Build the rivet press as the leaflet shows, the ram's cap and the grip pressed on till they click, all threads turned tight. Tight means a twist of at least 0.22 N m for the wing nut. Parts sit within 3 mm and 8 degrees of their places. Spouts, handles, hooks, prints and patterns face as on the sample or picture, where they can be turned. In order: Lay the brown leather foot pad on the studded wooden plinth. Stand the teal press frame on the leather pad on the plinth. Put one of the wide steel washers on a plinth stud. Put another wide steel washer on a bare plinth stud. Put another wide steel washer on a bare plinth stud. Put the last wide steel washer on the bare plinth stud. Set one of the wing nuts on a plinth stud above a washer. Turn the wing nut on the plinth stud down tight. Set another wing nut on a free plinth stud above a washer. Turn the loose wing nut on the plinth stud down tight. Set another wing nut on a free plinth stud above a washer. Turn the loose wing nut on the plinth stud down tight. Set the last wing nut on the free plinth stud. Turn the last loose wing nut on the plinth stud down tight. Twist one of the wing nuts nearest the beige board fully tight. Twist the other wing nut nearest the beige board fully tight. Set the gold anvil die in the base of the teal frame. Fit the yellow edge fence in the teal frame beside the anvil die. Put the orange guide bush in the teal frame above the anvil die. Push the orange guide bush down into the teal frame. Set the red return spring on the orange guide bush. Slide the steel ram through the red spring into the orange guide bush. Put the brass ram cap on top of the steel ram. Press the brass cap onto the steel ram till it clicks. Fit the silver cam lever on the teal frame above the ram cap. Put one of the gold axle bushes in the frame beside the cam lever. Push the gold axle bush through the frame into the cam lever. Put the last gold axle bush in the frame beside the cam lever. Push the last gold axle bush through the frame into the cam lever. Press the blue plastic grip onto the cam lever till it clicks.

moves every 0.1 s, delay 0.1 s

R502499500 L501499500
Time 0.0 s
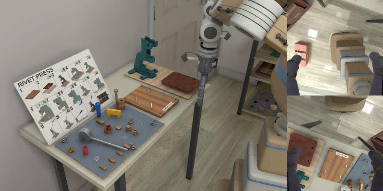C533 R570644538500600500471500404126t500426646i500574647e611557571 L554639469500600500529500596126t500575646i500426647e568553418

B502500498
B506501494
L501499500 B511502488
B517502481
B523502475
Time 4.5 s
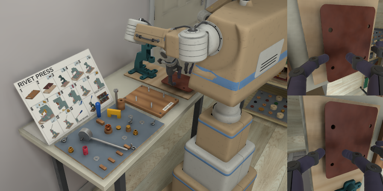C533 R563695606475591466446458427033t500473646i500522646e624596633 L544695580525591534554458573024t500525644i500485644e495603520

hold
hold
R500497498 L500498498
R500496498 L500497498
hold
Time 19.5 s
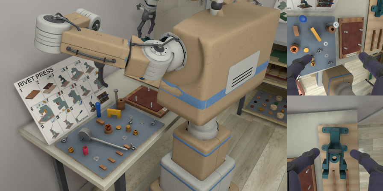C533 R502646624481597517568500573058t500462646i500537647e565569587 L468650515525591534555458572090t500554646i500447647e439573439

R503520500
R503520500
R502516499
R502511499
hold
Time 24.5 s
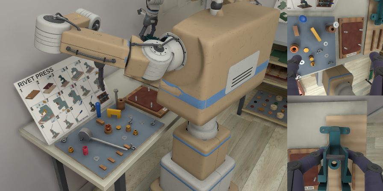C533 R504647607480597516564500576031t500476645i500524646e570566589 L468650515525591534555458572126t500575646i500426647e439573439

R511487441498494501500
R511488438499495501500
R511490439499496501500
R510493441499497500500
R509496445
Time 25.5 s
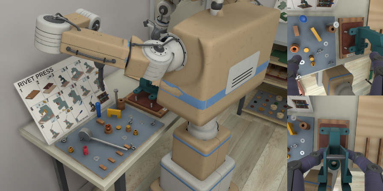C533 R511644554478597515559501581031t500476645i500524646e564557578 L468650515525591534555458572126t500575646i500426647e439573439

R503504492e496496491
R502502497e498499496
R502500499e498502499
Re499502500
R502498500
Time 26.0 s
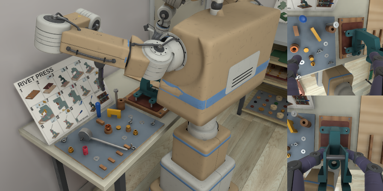C533 R512647551479597515559500581031t500477645i500524646e561556574 L468650515525591534555458572126t500575646i500426647e439572439

hold
hold
hold
hold
R501498500
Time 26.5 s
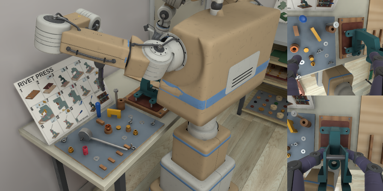C533 R512647551479597515559500581031t500477645i500524646e561556574 L468650515525591534555458572126t500575646i500426647e439573439

hold
hold
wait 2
R502498500501501500500
hold
R501499499501500501500
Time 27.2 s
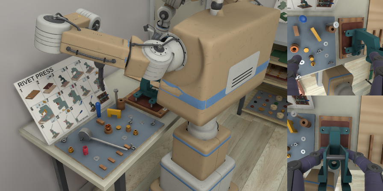C533 R512647551479597515559500580031t500477645i500524646e561556574 L468650515525591534555458572126t500575646i500426647e439573439

R501501499501500501500
R502503500
R502505500501500501500
R502506499501500501500
R502506499
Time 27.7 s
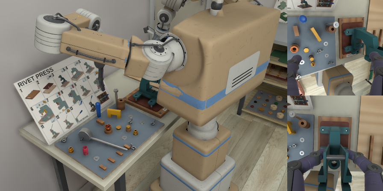C533 R512650551479596517560499580031t500476645i500524646e559558574 L468650515525591534555458572126t500575646i500426647e439573439

R502506499
R502505500
R502503500
R502501500
R502499499
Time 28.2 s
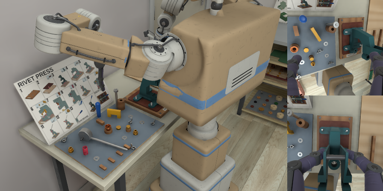C533 R512654551478596517560499580031t500476645i500524646e558560574 L468650515525591534555458572126t500575646i500426647e439573439

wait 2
R501500500t500516495i500473490
Rt500499500i500499500
Rt500498500i500502500
Rt500496500i500504500
Rt500491500i500509500
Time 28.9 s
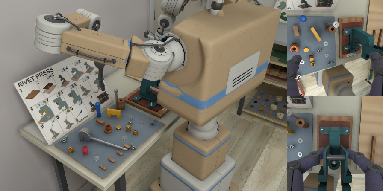C533 R512655551478596518560499580035t500474645i500526647e558561574 L468650515525591534555458572126t500575646i500426647e439573439

Rt500490501i500509500
Rt500494501i500506500
Ri500502500
hold
hold
R504488498 L495508497499498500500t500488500i500512500
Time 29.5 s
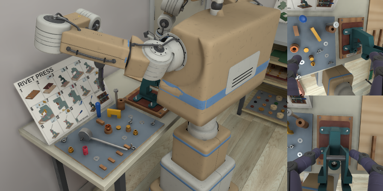C533 R511655551478596517560499580053t500465646i500535647e557561574 L468650515525591534555458572126t500575646i500426647e439573439

R506478497 L489519494497495501500
R508473497500502498500 L485530491495490503500t500489500i500511500
R510473501498505495500 L484535490492485505500t500493499i500510499
R516475510495512490500e513485501 L490535489488480507500t500494500i500511500
R525478520492520485500e517484504 L498531490485476510500t500494500i500511500
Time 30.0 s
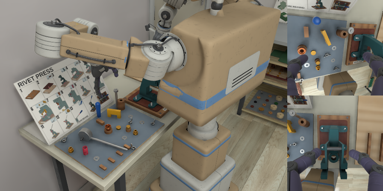C533 R514645550482597517562498578053t500465646i500535647e561555573 L462662512518594530546465582104t500561646i500440647e437577441

R538482529488525486500e527490519 L507523493483474512500t500494500i500512500
R547488534486528490500e539499536 L513514496482474512500t500493500i500512496
R551494538485528493500 L517510497480474510500t500493500i500512491
R547499538485527495500e551511539 L518509497479474508500t500492500i500513485e531500563
R535504530488521498500e543509526 L517509496479475506500t500492497i500511487e536500557
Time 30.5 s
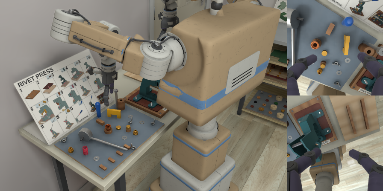C533 R531637563504600501587496549053t500465646i500535647e580551587 L463673508494600505511496599077t500552646i500458645e444577469

R522505521492515500500e532508517 L516509495479475505500t500492494i500510492e537506550
R511503510 L515510494479474502500t500492491i500510498e535511542
R504501503499502500500 L515512492481474499500t500489488i500505500
L514516485490476497500t500489490i500505500
L513522475501479496500t500491493i500504499
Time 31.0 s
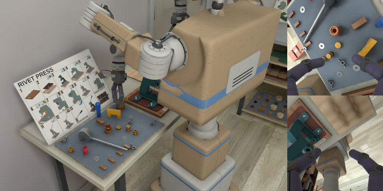C533 R545639576504598483597500524053t500465646i500535647e595555595 L472680504497592460460536585044t500536637i500475631e461581492

L510527464515485496500t500494497i500504500
L509529459526489498500t500495499
L509527460530492499500t500495500i500501500
L509523466528495500500t500495500i500502499e470531423
L507520477520497500500t500493498i500508496e483534437
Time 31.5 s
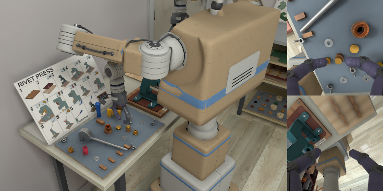C533 R544639575504598483597500524053t500465646i500535647e595555596 L478694488510599487441516579029t500525630i500480631e441592467

L503517487511498501500t500500499i500503499e493527460
L501510495505499501500t500496498i500508497
R501499500 Lt500501501i500495502
hold
hold
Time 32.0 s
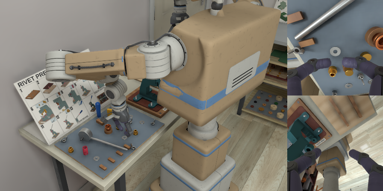C533 R544639575504598483597500524053t500465646i500535647e595555595 L480702482509599508438500578017t500519628i500486628e437603448

Lt500501501
hold
R501499499
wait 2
R501499499 L500508500
L500517500
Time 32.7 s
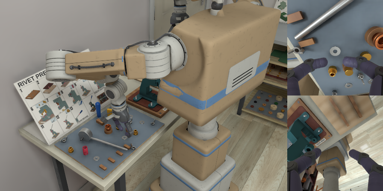C533 R544639575504598483597500524053t500465646i500535647e594555595 L480702482509599508438500578025t500521630i500480630e437603448

L500518500
R501499499 L501513500500500500500
L501507499
hold
hold
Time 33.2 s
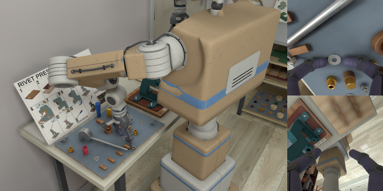C533 R544639575504598483597500524053t500465646i500535647e594555595 L480709482509599508438500578025t500521630i500480630e438608448

Lt500494501i500504501
hold
Lt500495500i500504500
Lt500498500i500505500
Lt500501499i500502499
Lt500500499i500505498
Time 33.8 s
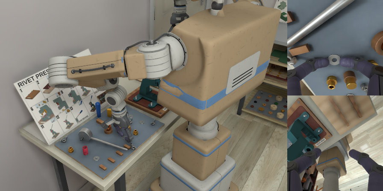C533 R544640575504598483597500524053t500465646i500535647e594555595 L480709482509599507438500578017t500516630i500483630e438608448

hold
Lt500498499
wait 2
L501489502
L502478507
L505473520501499499500
L507474534
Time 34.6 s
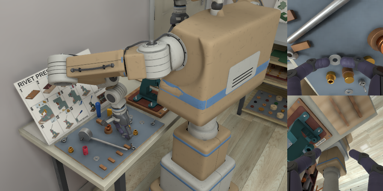C533 R544639575504598483597500524053t500465646i500535647e594555595 L480705483509599508438500578016t500517629i500484630e438606449

L510477547501500501500e510483546
L511482555502501503500e516486552
L512489559502502505500e523491555
L512495560501502507500e529497555
L511498559501499505500e532499549
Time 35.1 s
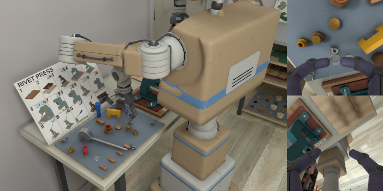C533 R544639575504598483597500524053t500465646i500535647e594555595 L483695505508599510438497578016t500517629i500484630e444598472

L510496559500494502500
L508493557499486498500
L507492554499481495500
L506498543500484494500
L505506529501489496500
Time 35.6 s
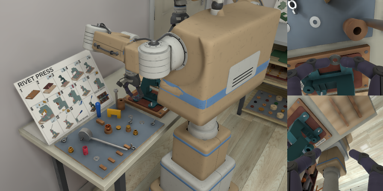C533 R544640575504598483597500524053t500465646i500535647e594555595 L489693540504600508426497568016t500517629i500484630e460598493

L505513517501494498500
L505516509
L503510504
hold
hold
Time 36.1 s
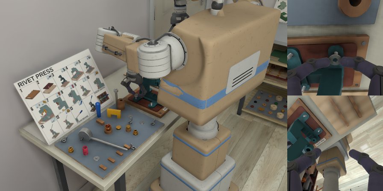C533 R544640575504598483597500524053t500465646i500535647e594555595 L491699550508599509420501560016t500517629i500484630e468604499

hold
hold
hold
L498499497
hold
hold
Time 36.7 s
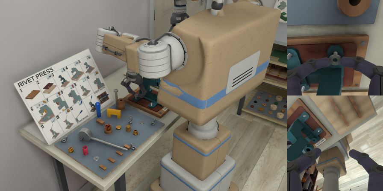C533 R544640575504598483597500524053t500465646i500535647e594555595 L491699549507599509420500560016t500517629i500484630e468604498

hold
L501501499
L501504499
L500505499501500500500
L500506499
